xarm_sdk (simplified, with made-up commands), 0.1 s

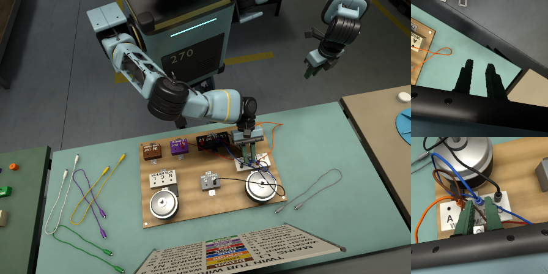R 507 13 60, 65 -21 -73, -29 -96 2, 19. L 380 340 234, -15 0 -99, 1 100 -1, 23. Base. Camera 770 -270 916, -44 18 -88, 46 88 -5
right.set_servo_cartesian([507.4, 13.1, 60.4, 178.7, -43.1, -16.0])
right.set_gripper_position(145)
left.set_servo_cartesian([380.1, 340.3, 234.1, -179.7, -8.8, 179.5])
left.set_gripper_position(175)
base.move(0.0, 0.0, 0.0)

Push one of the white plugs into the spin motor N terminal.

right.set_servo_cartesian([485.9, 17.1, 100.4, 178.7, -43.1, -16.0])
left.set_servo_cartesian([379.8, 340.4, 233.9, -179.7, -8.7, 179.5])
base.move(0.0, -0.1, 0.0)
